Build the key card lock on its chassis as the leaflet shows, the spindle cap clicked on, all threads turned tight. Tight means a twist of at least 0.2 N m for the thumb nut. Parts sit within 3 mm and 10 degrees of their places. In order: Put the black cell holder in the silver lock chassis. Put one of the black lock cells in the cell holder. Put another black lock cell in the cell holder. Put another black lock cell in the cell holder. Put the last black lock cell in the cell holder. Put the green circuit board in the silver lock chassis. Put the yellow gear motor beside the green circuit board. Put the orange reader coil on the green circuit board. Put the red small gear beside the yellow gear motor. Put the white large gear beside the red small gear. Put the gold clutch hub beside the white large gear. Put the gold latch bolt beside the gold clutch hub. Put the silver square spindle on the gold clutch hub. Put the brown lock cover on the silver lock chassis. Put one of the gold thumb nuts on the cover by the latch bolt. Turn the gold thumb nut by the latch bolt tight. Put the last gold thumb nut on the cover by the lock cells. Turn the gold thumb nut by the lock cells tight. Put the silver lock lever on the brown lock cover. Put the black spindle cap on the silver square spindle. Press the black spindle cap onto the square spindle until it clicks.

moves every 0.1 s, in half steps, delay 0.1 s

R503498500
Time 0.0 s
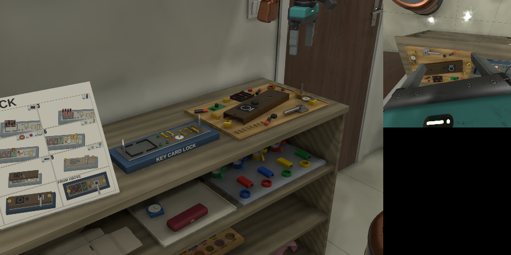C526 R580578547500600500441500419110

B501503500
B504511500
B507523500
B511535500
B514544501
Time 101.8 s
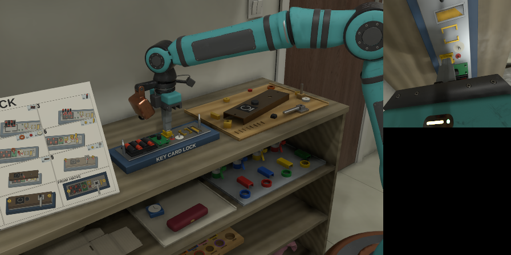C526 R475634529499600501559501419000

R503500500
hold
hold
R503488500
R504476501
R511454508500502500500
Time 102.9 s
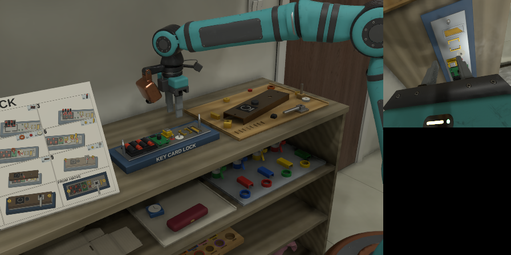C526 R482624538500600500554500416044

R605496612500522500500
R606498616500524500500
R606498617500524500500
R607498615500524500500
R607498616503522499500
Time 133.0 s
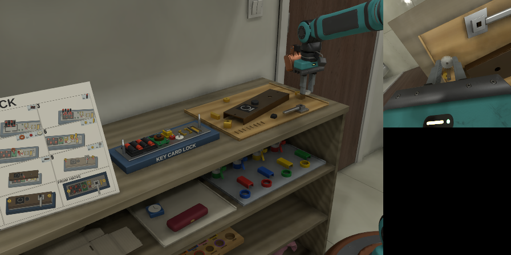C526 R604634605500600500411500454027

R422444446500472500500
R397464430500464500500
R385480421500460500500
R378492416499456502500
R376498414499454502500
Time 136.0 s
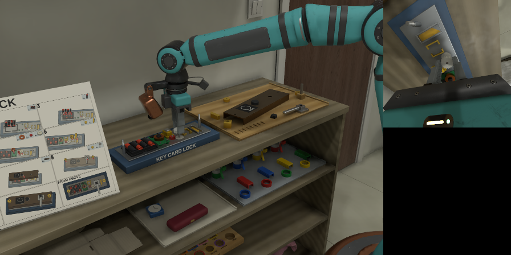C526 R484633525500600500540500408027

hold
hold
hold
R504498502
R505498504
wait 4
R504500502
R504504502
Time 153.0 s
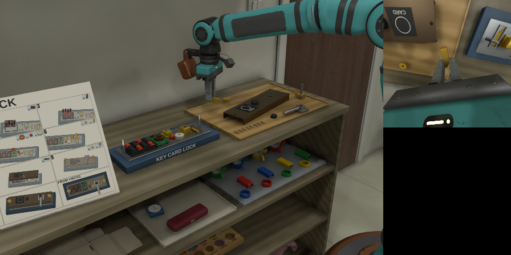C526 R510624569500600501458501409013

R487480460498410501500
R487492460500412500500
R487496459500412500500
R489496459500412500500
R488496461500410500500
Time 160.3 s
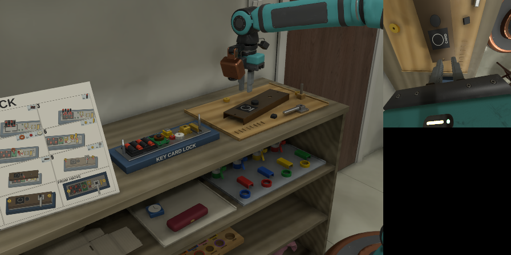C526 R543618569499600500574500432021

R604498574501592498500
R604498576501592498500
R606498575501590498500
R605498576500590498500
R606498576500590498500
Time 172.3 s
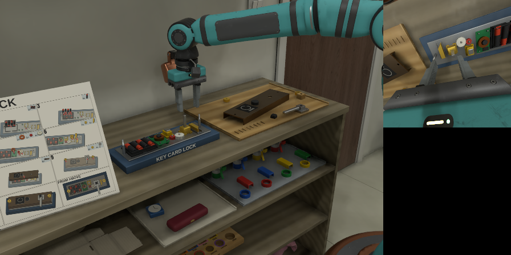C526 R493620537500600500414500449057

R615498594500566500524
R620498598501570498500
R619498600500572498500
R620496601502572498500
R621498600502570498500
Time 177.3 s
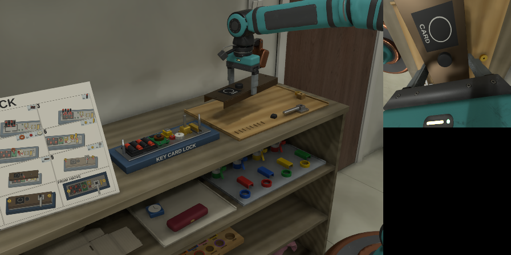C526 R536620574501600500430500572090

R381482402499506501500
R381492402499506501500
R381496401499508501500
R382498401499508501500
R382498401499508502500
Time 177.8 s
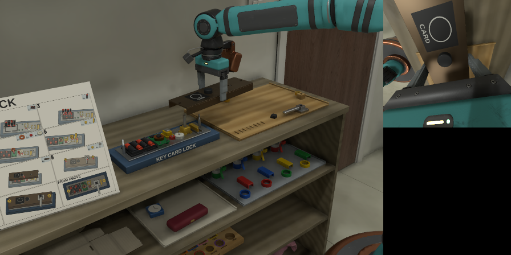C526 R509617552501600500435500576090

R381498402499508502500
R383500403499508502500
R389504408499506502500
R403512419499506502500
R422518435
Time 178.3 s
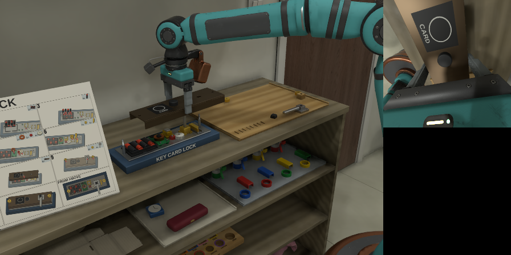C526 R482618530500600500439500579090

R448522456
R471524476500502500500
R490522490
R497518498
R502514501
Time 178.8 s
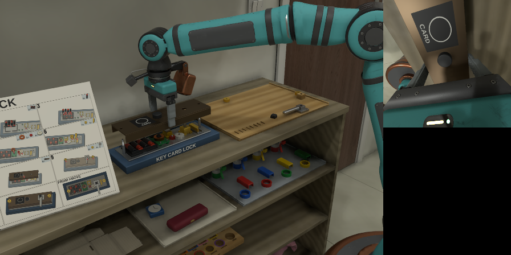C526 R472624522501600500441500581090

R503508500
R504504501
hold
hold
hold
hold
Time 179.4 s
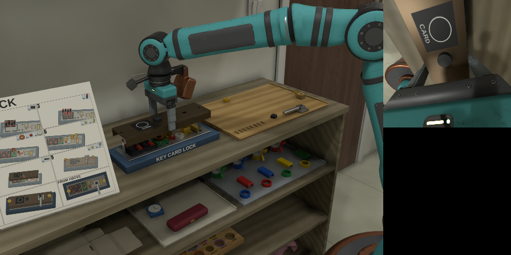C526 R472626522500600500441500581090

hold
R503494502
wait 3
R503496500
R503498500
R503500500
R502502501
R502502501
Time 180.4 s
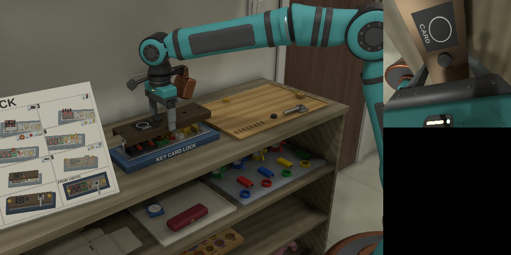C526 R472626522500600500441500581090

R502502501
R503504500
R503506500
R503508500
R504508501
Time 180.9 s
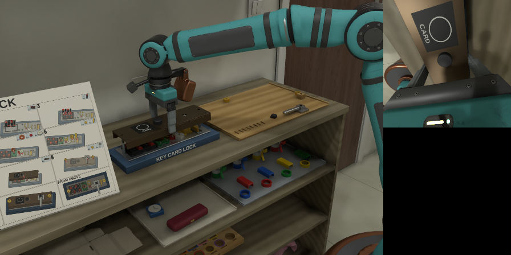C526 R472628522500600500441500581090

R504506501
R504504501
R502502501
R502502501
R502504501
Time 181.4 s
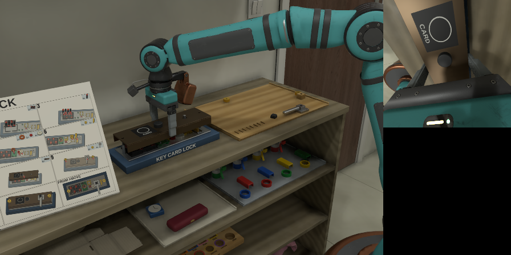C526 R472631522500600500441500581090

R503508500
R503512500
R503512500
R503510500
R503506500
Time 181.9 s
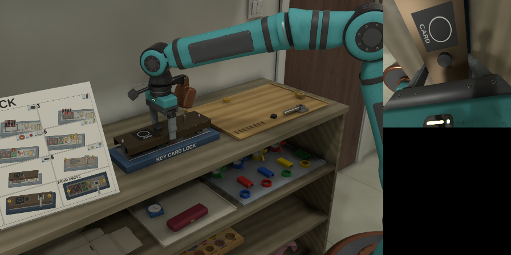C526 R472634522500600500441500581090

hold
hold
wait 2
R502498501500500500510
R502498501500500500509
hold
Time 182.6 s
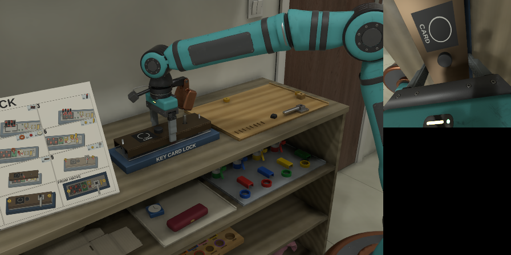C526 R472635522500600500441500581096

hold
R504496501
R504488501
R503476500
R502450501
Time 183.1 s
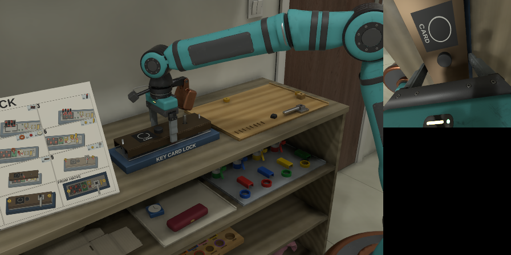C526 R472635522500600500441500581099

R503430502500498500500
R511426513500490500500
R519438524500478500460
R532460550500458500460
R545478571499440502460
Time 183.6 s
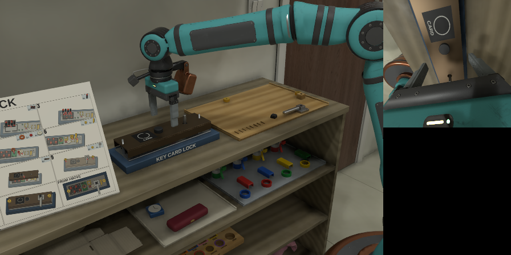C526 R474622524500600500436500577099

R560492591500424500460
R567496601500416500479
R570496605500410500500
R569496607501408502500
R572498608501408502500
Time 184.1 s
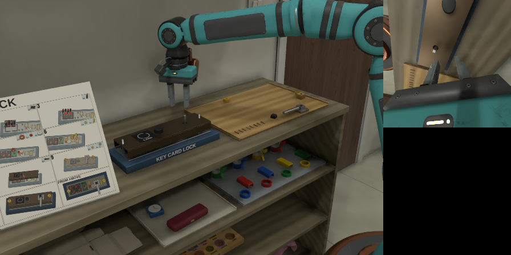C526 R486620544500600499404501528038

R572498607502408500500
R571498607502408500500
R568498606502408500500
R569498606502408501500
R568498607500408500500
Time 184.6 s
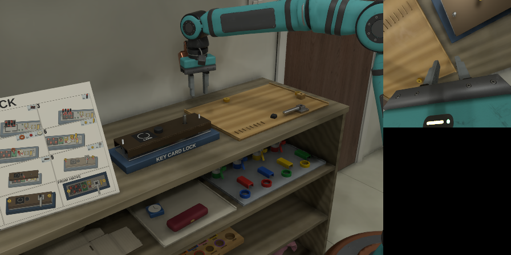C526 R502620569500600499410500456038

R570498606500408500500
R570498606501408499500
R568502604503410500500
R564510599502414499500
R557526587500424500500
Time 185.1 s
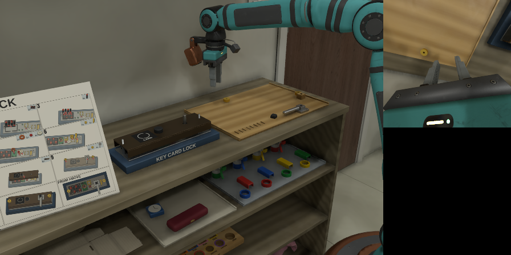C526 R518620594500600500463500407038

R547540571500438500500
R532552546500458500500
R519554525502474500500
R508552508
R504546502
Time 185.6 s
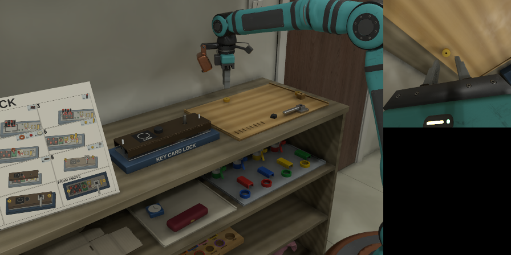C526 R528630609500600499507499400038

R502536498
R500526498
R500512498
R500506498
hold
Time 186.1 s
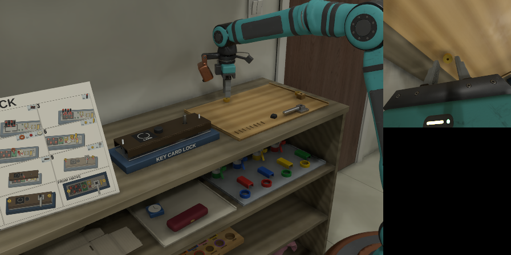C526 R528638610500600500509500400038

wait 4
R500498496
R499498494
hold
hold
hold
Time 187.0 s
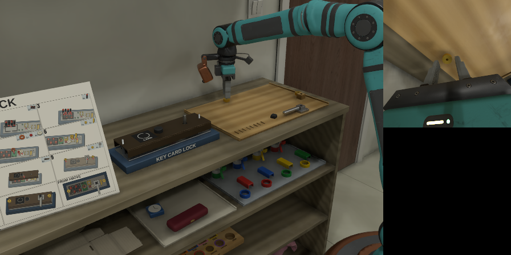C526 R528639610500600500509500400038

R500502498500508500500
R500508498500514500500
R500516498500512500500
R500520498500506500500
R500518498
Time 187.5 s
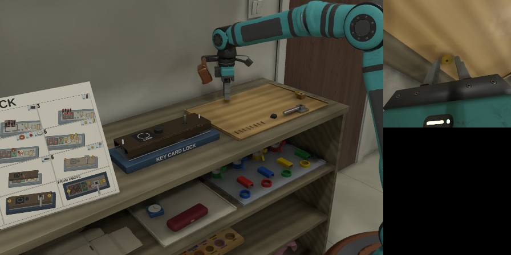C526 R528641610500600500502500400038

R500514498500500500497
R502508496
R502502496500500500479
hold
hold
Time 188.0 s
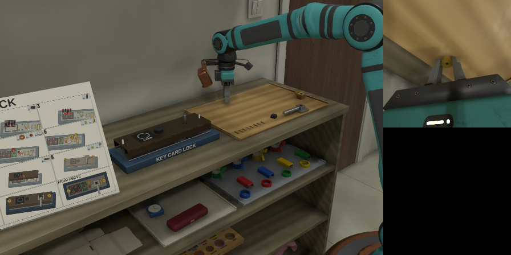C526 R528644609500600500502500400025

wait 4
R500490498
R500478498
R498454492502494500500
R494432482502484500500
R487414464500466500500
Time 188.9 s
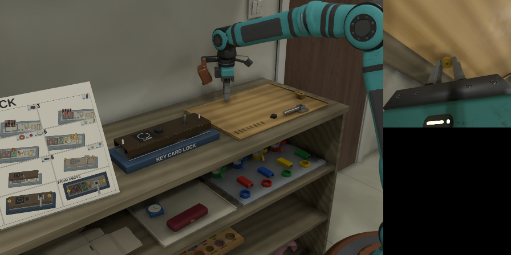C526 R527639609500600500504500400025

R477408445500446500500
R471410424500428500500
R466418413500416500500
R463440406498410499500
R462460404498408499500
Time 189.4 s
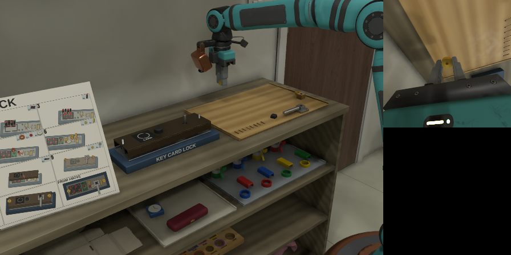C526 R521619594500600501552501415025

R463480404498408499500
R462488404499406501500
R463496405498406501500
R462498405498406501500
R462498405500408500500
